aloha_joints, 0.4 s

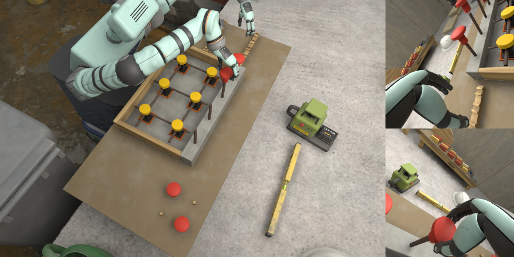R joints 155 32 -93 68 128 -109 116, 639 45 424, 0 0 -100, 97 -26 0, 43, tips 10 11 104, 18 67 105, 4 67 105. L joints 125 105 -76 100 138 -82 15, 587 347 362, 0 0 -100, -82 57 0, 54, tips 13 -6 104, 17 -73 105, 4 -73 105. Torso joints 32. Base. Camera 843 -592 1217, -22 41 -88, 88 48 0
[2.186, 1.825, -1.331, 1.750, 2.411, -1.427, 0.262, 0.67, 0.013, -0.006, 0.104, 0.017, -0.073, 0.105, 0.004, -0.073, 0.105, 2.709, 0.560, -1.628, 1.190, 2.232, -1.897, 2.018, 0.54, 0.010, 0.011, 0.104, 0.018, 0.067, 0.105, 0.004, 0.067, 0.105, 0.032, 0.000, 0.000, 0.000]

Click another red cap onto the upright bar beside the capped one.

[2.186, 1.825, -1.331, 1.750, 2.411, -1.427, 0.263, 0.67, 0.013, -0.006, 0.104, 0.017, -0.072, 0.105, 0.004, -0.073, 0.105, 2.704, 0.571, -1.627, 1.216, 2.221, -1.879, 2.032, 0.35, 0.016, 0.047, 0.093, 0.018, 0.042, 0.099, 0.005, 0.053, 0.101, 0.032, 0.000, 0.000, 0.000]
